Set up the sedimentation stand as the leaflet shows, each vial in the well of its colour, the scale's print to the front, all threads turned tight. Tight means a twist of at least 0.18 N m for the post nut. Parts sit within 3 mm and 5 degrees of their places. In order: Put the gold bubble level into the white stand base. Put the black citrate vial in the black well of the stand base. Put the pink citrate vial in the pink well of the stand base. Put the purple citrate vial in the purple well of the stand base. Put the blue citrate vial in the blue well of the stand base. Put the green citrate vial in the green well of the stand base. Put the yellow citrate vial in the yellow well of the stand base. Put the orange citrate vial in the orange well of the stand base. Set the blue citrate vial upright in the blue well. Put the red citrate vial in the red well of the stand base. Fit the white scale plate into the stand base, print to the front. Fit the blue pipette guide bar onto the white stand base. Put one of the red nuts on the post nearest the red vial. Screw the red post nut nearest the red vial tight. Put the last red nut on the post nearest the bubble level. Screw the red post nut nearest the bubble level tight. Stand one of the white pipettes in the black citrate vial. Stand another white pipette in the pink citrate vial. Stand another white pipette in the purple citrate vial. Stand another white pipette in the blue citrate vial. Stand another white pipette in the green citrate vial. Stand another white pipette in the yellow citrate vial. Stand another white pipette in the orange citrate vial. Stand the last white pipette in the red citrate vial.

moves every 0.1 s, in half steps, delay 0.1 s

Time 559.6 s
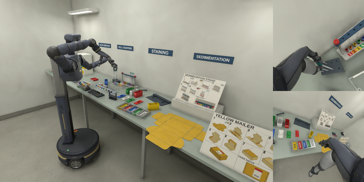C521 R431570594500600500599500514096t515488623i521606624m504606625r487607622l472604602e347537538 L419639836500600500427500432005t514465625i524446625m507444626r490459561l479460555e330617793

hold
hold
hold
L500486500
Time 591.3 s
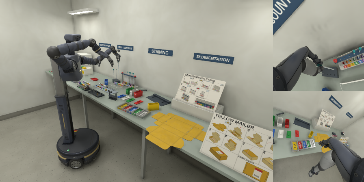C521 R431570594500600500599500514096t515488623i521606624m504606625r487607622l472604602e347537538 L437597820500600498441499419004t516469625i522451625m505448623r490458560l478460555e361596791

L580460453496516498500
L589472462496512500500
L590482470498508500500
L577492481500504498500
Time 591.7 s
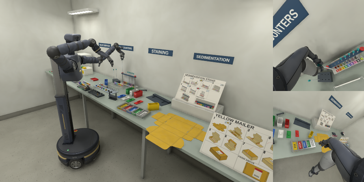C521 R431570594500600500599500514096t515488623i521606624m504606625r487607622l472604602e347537538 L455590811499600495433496426004t516469625i522451625m505448623r490458560l478460555e378588782

L557500489500502498500
L530510495
L510516499
L502514502
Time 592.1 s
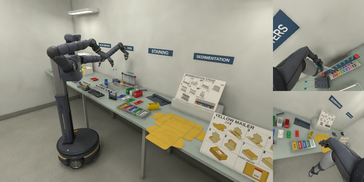C521 R431570593500600500599500514096t515488623i521606624m504606625r487607622l472604602e347537538 L465590808499600495431496427004t516469625i522451625m505448623r490458560l478460555e383585777

L500508502
hold
hold
hold
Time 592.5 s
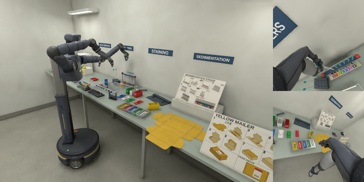C521 R431570594500600500599500514096t515488623i521606624m504606625r487607622l472604602e347537538 L465592809500600495432496427004t516469625i522451625m505448623r490458560l478460555e383586777

hold
hold
L503506508
L503512512
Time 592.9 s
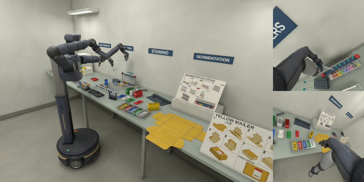C521 R431570594500600500599500514096t515488623i521606624m504606625r487607622l472604602e347537538 L466592809500600495432496427004t516469625i522451625m505448623r490458560l478460555e383586777

L503512508
L500510504
L500508500
L500506500
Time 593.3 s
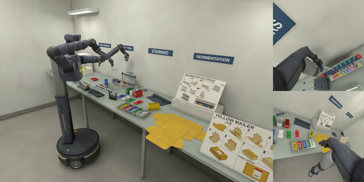C521 R431570594500600500599500514096t515488623i521606624m504606625r487607622l472604602e347537538 L466595810500600495432496427004t516469625i522451625m505448623r490458560l478460555e382587777

L500506500
L498508500
hold
hold
